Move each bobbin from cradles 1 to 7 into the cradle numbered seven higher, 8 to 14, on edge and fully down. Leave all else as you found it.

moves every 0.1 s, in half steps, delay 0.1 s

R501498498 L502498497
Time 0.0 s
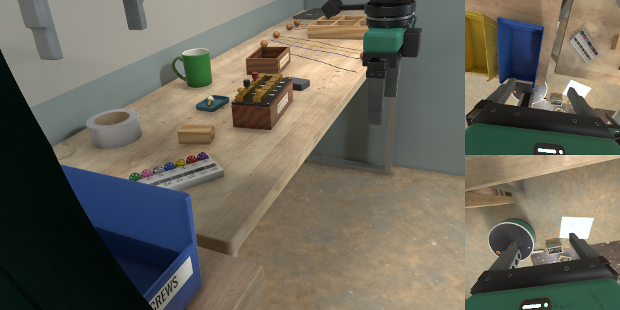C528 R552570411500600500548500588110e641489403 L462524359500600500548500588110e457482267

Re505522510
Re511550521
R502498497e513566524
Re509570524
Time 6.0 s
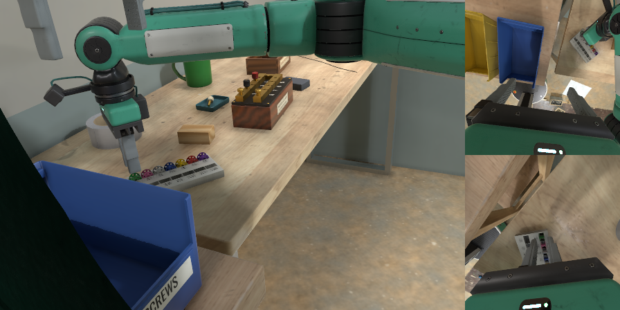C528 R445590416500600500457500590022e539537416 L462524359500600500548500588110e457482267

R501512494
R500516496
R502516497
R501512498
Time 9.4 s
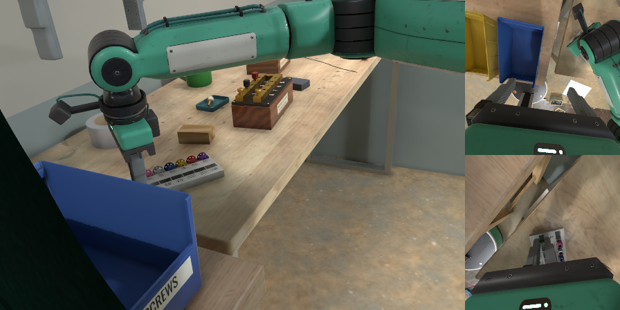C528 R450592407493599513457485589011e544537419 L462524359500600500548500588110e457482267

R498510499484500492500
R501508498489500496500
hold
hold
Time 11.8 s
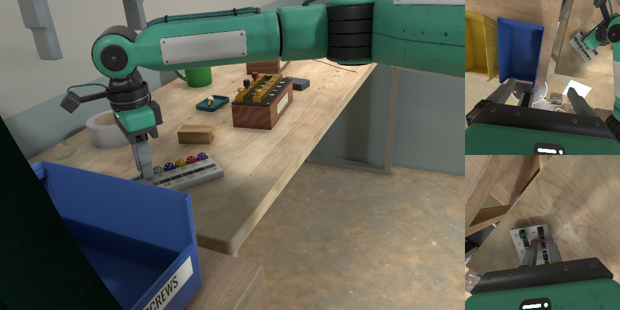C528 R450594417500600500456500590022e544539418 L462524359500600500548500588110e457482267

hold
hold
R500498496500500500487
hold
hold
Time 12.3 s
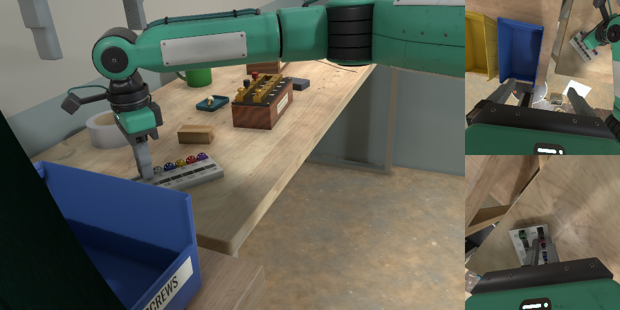C528 R450594417500600499456500590011e544540418 L462524359500600500548500588110e457482267

hold
R501492498
R501480498500502500497
R503474495502502501500e496482500
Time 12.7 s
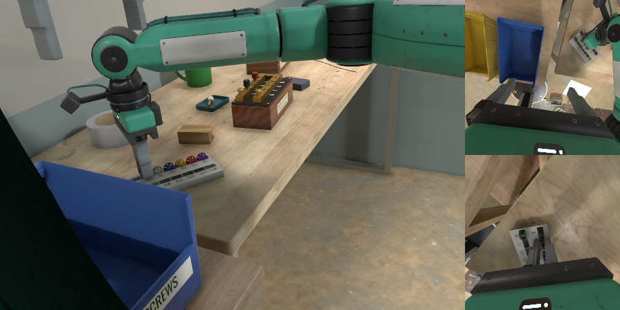C528 R450594418500600499456501590011e544539418 L462524359500600500548500588110e457482267

R507478488505500503500e501486503
R511486478509498505500e509498505
R516496465515500507500e516500508
R518500462516500508500e518496509
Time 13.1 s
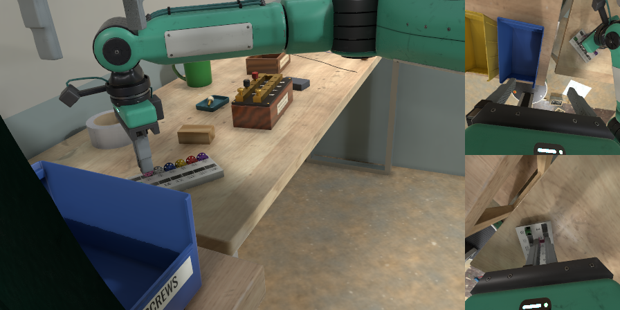C528 R452590414497600505456495590011e546537419 L462524359500600500548500588110e457482267

R516502470512500507500
R510502480507500504500
R503500490503500502500
hold
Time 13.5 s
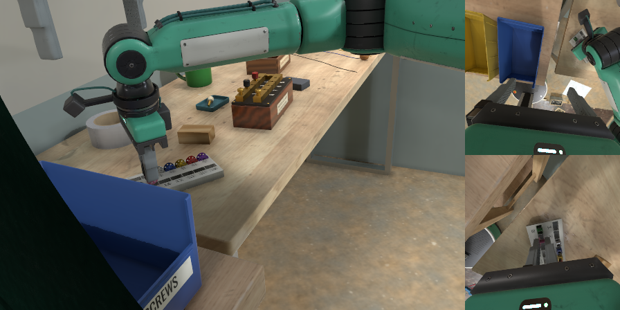C528 R454591409493599513457485589011e549536421 L462524359500600500548500588110e458483267

hold
R501502498
R501504498
R502502497
hold
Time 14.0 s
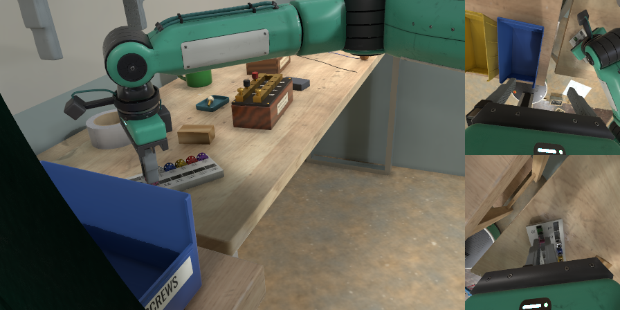C528 R454592409493599513457485589011e549537421 L462524359500600500548500588110e458483267

R503498495
R501498494499500497500
R500502496491500495500
R501504498485500493500
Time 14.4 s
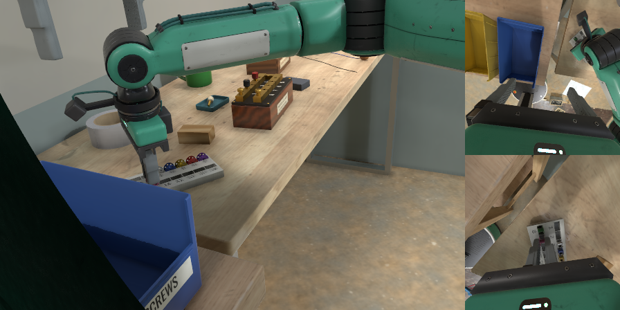C528 R455592409494599513457486589011e549537421 L462524359500600500548500588110e458483267

R500508500484500492500
R500510500485500493500
R501506498493500496500
hold
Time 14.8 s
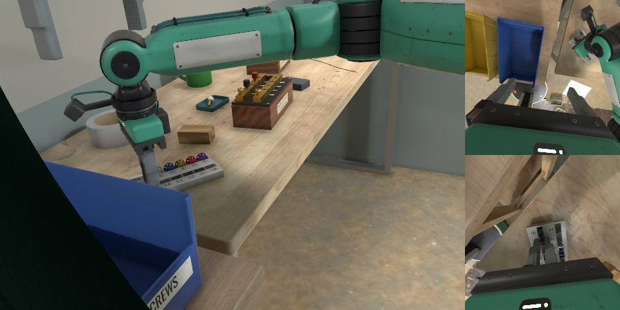C528 R454594409499600501456499590011e548539420 L462524359500600500548500588110e458483267

hold
R501498498500500500511
hold
hold
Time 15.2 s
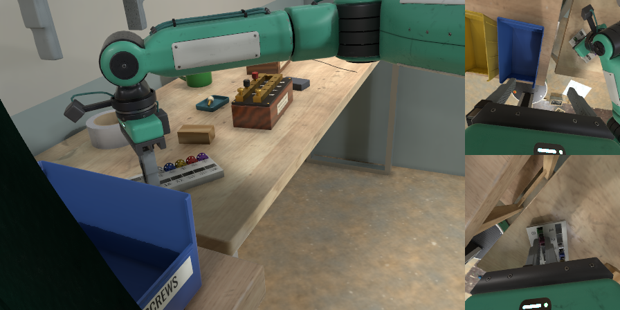C528 R454594409499600500456499590017e547539420 L462524359500600500548500588110e458483267

hold
R500496496
R500488496
R501478498498498499500
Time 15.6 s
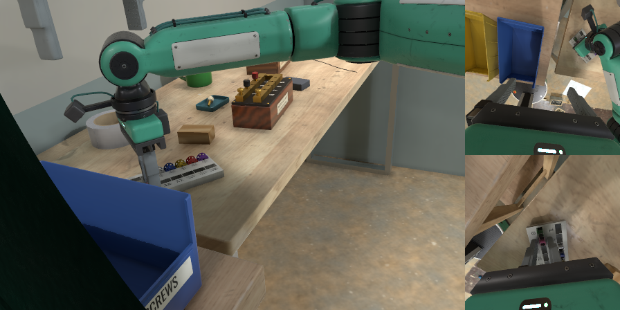C528 R454594409500600500456499590022e547539420 L462524359500600500548500588110e458483267

R502476508
R503480518
R504488533
R503496542
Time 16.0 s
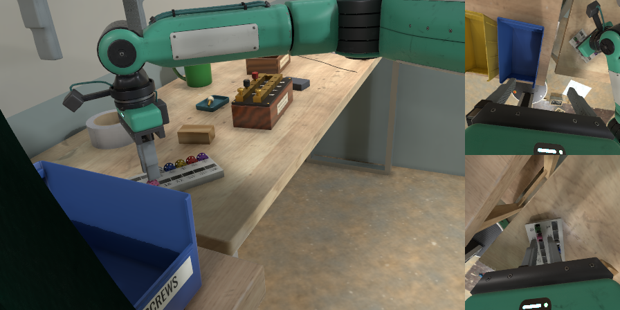C528 R455590411500600499455501589022e548537420 L462524359500600500548500588110e458483267

R504504535
R503512523
R501516510
R502514501
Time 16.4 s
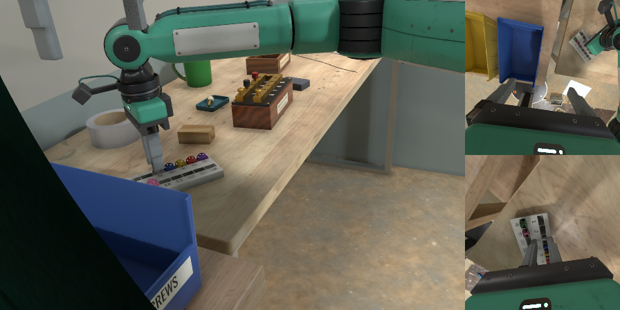C528 R455591419500600499455501589022e549538421 L462524359500600500548500588110e458483267

R502510497
R502504497
R501500498
hold
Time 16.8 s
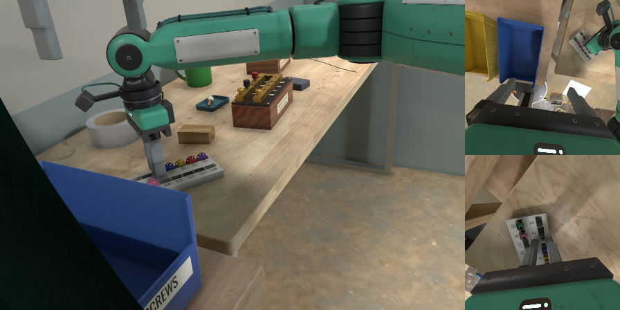C528 R455594419500600499455501589022e549539421 L462524359500600500548500588110e458483267

hold
R500498496500500500487
hold
hold
hold
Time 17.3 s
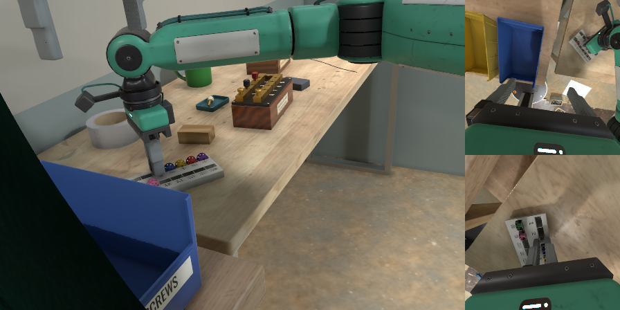C528 R455595419500600499455501589011e549540421 L462524359500600500548500588110e458483267

R501496498
R501486498500502500497
R502474497e498486499
R505476491503500502500
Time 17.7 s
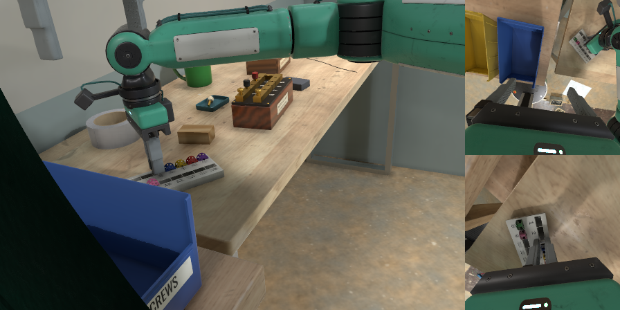C528 R455594420500600499456501590011e548539421 L462524359500600500548500588110e458483267

R507484485507500504500
R514492473511500504500
R519496465516500508500
R516500465515500509500
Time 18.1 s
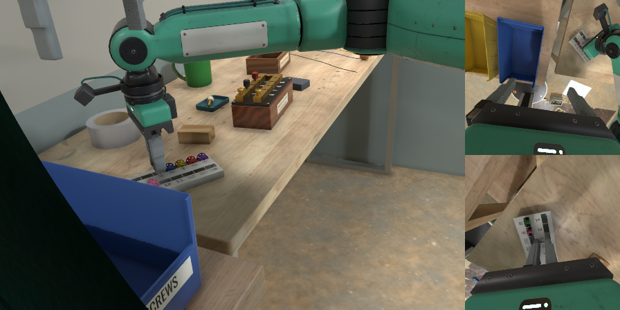C528 R457590416498600504456495590011e551537422 L462524359500600500548500588110e458483267

R513504475510500506500
R507502485
hold
hold
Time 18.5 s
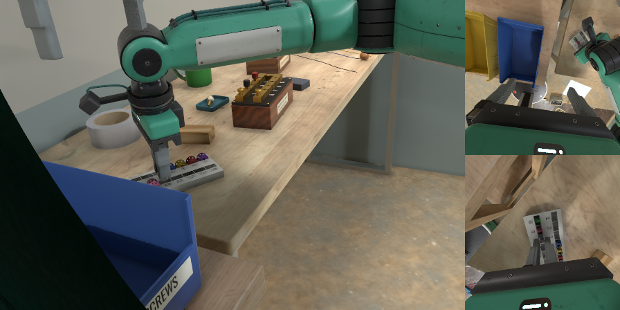C528 R459591411493599513457486589011e554537423 L462524359500600500548500588110e458483267

hold
R502500497502498501500
R502504497
R502504497
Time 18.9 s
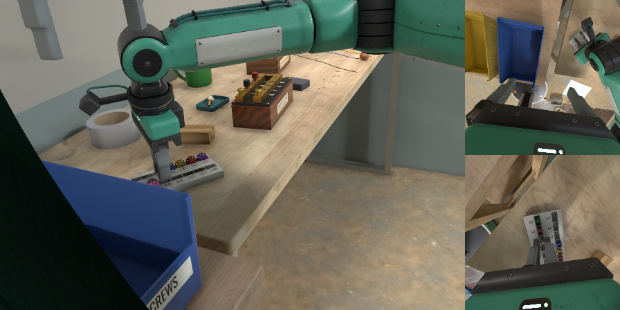C528 R459592411493599513456485588011e554537423 L462524359500600500548500588110e458483267

R501500494
hold
R503498495498500499500
R502502497491500495500
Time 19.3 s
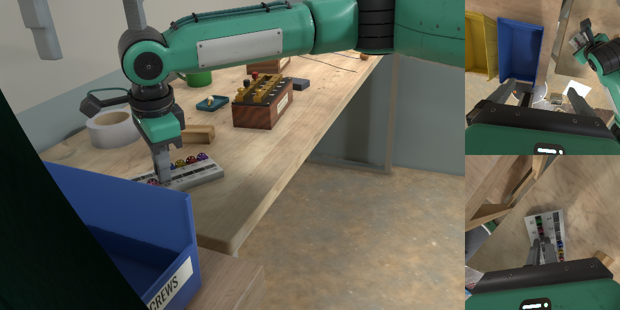C528 R459592411493599513456485588011e554537423 L462524359500600500548500588110e458483267

R501506498485500491500
R500508500485500491500
R500508500487500494500
R499504497492500498500
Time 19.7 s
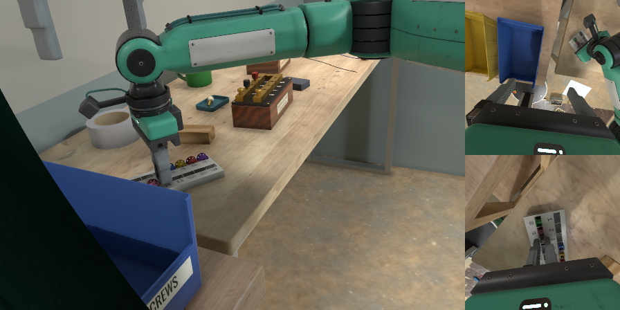C528 R459594411499600503455497589011e553539423 L462524359500600500548500588110e458483267

R501500498
R501498498
hold
R501498498500500500511
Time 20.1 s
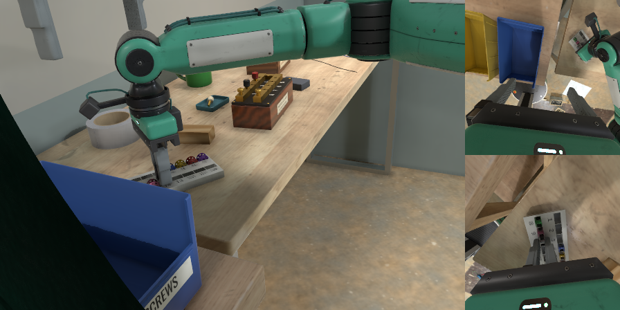C528 R459595411499600500455500589011e552539422 L462524359500600500548500588110e458483267

hold
hold
hold
R500496496
R500486496
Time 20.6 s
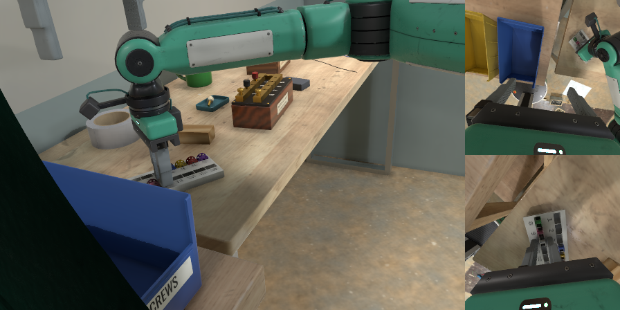C528 R459595411499600500455500589022e552540422 L462524359500600500548500588110e458483267

R501478498498500499500
R502476508
R503480518e496484500
R504488533e496488500
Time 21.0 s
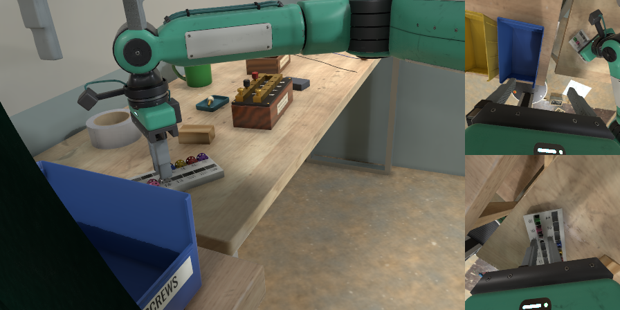C528 R459591412500600499455501589022e552538422 L462524359500600500548500588110e458483267

R504496544
R503506537
R503512523
R501512510
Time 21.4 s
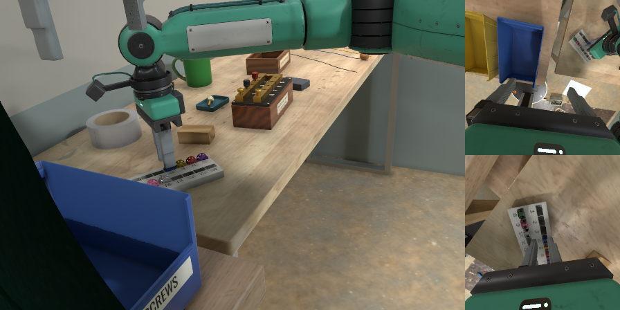C528 R460591421500600499455501589022e553537423 L462524359500600500548500588110e457482267

R502514501
R500510496
R500504496
R501500498
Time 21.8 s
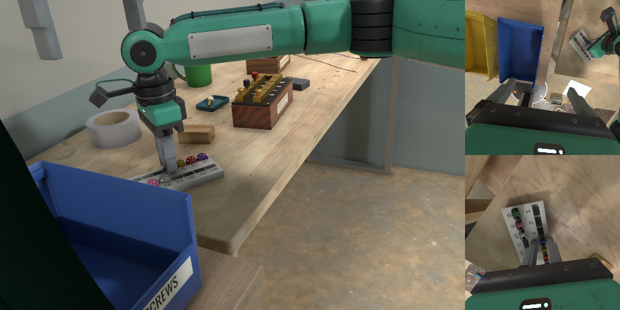C528 R460594422500600499455501589022e554538423 L462524359500600500548500588110e457482267

hold
hold
hold
R500498496501500498487
hold
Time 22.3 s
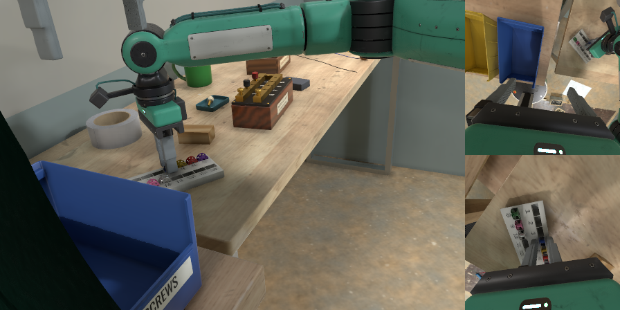C528 R460595422500600499455501589022e554539423 L462524359500600500548500588110e457482267

hold
hold
R501492498499500502497
R501480498
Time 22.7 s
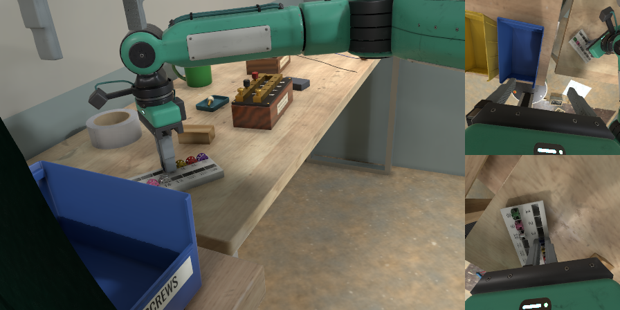C528 R460595422501600499455501589011e553539423 L462524359500600500548500588110e457482267

R503474495502500501500
R506478487506500501500
R511488478510500503500
R517494468514500508500
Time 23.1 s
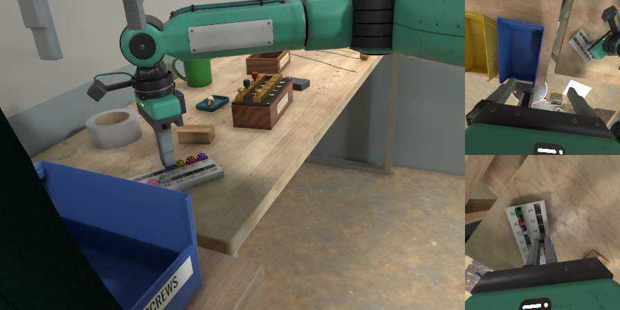C528 R460591421499600501455499589011e554537423 L462524359500600500548500588110e457482267

R519500465515500509500
R516502470514500508500
R511504481510500503500
hold
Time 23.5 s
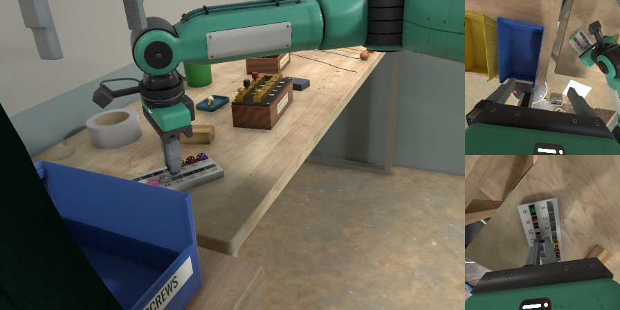C528 R464591414493599512456487589011e559537425 L462524359500600500548500588110e457482267

R500498496
hold
hold
R500500496
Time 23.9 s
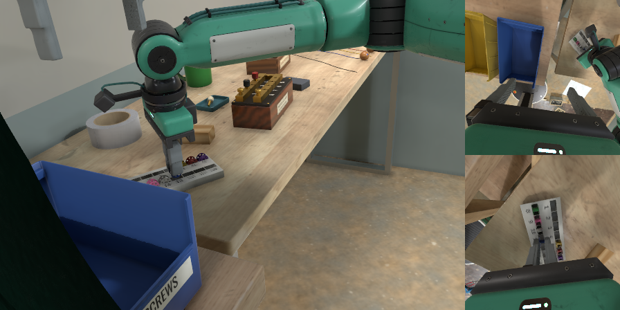C528 R464591414493599513456485588011e559537425 L462524359500600500548500588110e457482267

R500502496
R500502496
hold
R503498495
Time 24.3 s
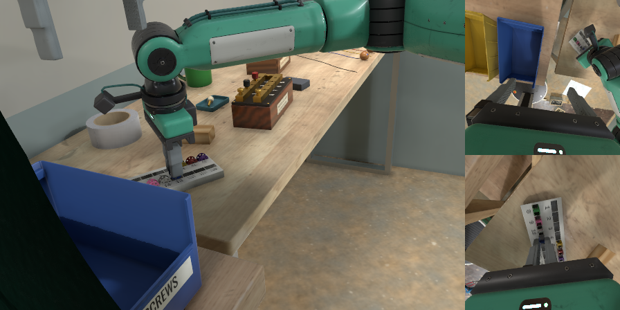C528 R464592413493599513456485588011e559537425 L462524359500600500548500588110e457482267

R503500495498500499500
R501502498490500497500
R498504499484500492500
R498508499485500491500
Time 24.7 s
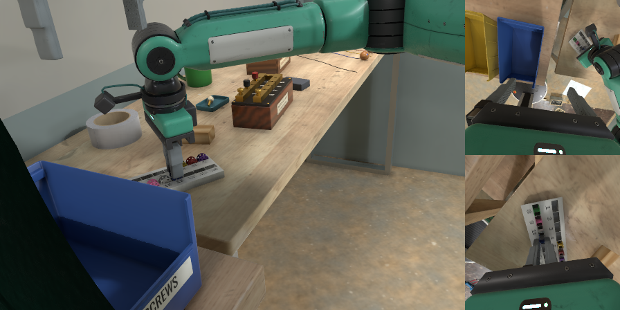C528 R464592413494599510456489589011e559538425 L462524359500600500548500588110e457482267

R501508498488500493500e489504496
R501504498492500498500e492500498
hold
hold
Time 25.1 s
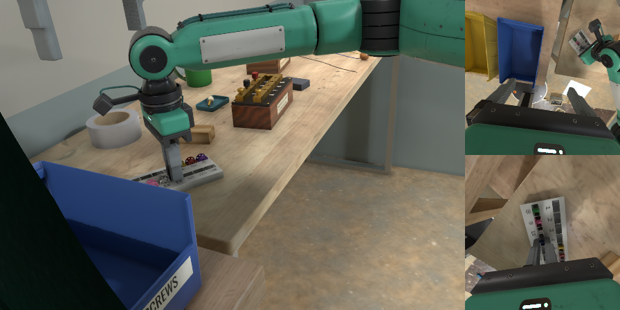C528 R464594413499600500455500589011e557538424 L462524359500600500548500588110e457482267

hold
R501498498500500500511
hold
hold
R502498497
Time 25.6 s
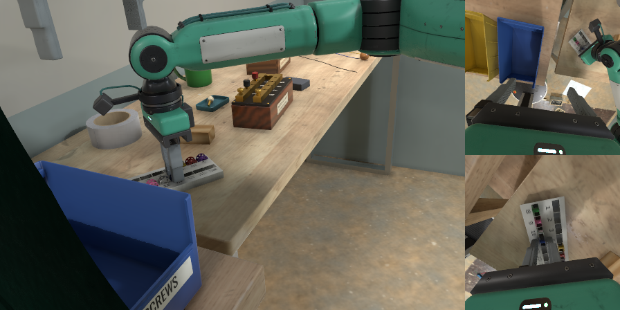C528 R464594413499600500455500589022e557538424 L462524359500600500548500588110e457482267

R502496497
R501488498
R501478498499500497500
R501476505
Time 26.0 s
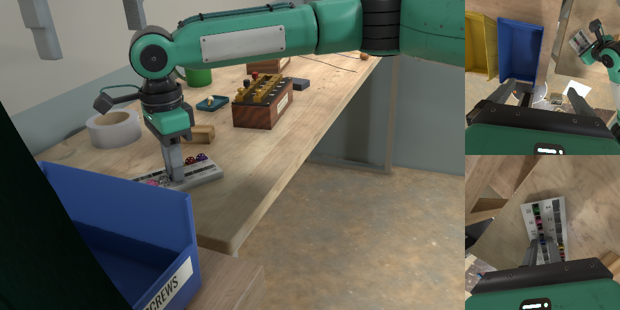C528 R464594413499600500455500589022e557538424 L462524359500600500548500588110e457482267

R501478517
R503488534
R502496543
R503506537
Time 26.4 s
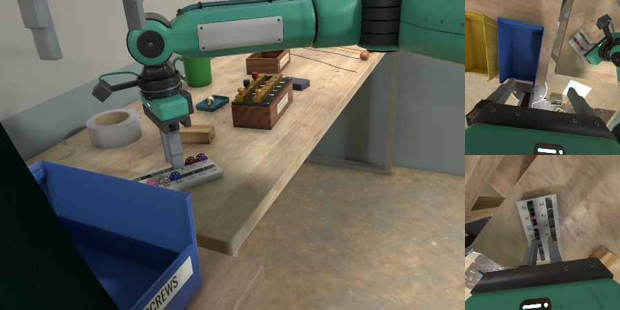C528 R464590416500600499455501589022e557537424 L462524359500600500548500588110e457482267

R503512523
R502514508500500500500
R502514501
R501510498
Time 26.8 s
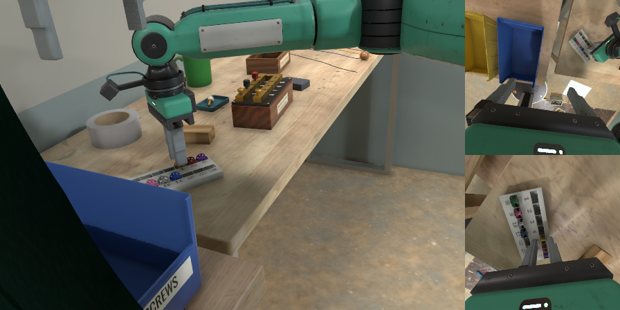C528 R465593424501600499455501589022e558538424 L462524359500600500548500588110e457482267

R501504498
R500500496
hold
hold
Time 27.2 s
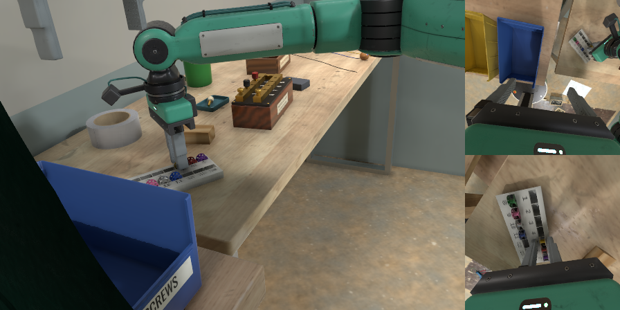C528 R465594424501600499455501589022e558539424 L462524359500600500548500588110e457482267

R501498498
R501498498500500500487
hold
hold
hold
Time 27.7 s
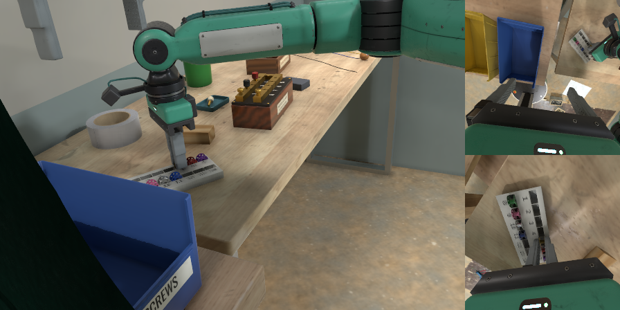C528 R465595424501600499455502589011e558539424 L462524359500600500548500588110e457482267

R502494497
R501486498500500500497
R502476497502500501500
R505476491503500502500
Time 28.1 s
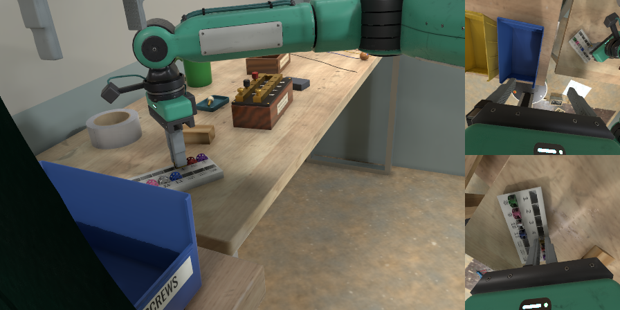C528 R465593424500600499455501589011e558539424 L462524359500600500548500588110e457482267

R508482486507500504500
R514492473512500507500e517492506
R518498462515500509500e519490507
R516500465514500508500
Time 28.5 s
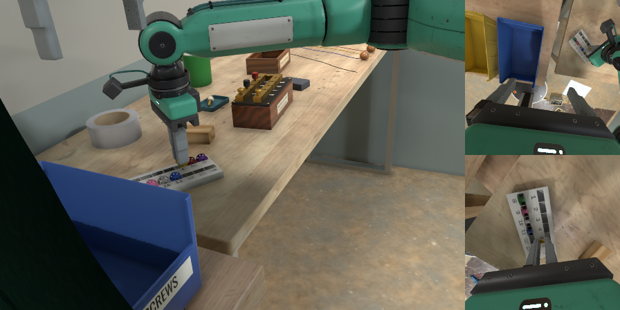C528 R467590420496600506455493589011e561537425 L462524359500600500548500588110e457482267

R513502475511500504500
R507500485
hold
hold
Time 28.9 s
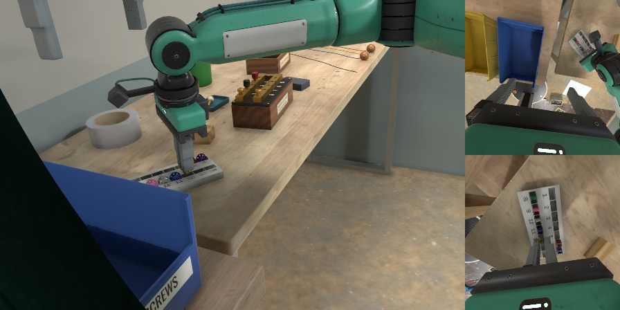C528 R469591415493599513456486588011e564536426 L462524359500600500548500588110e458483267

R501498498
hold
R501502498
R501504498502500501500
R502502497
R503500495
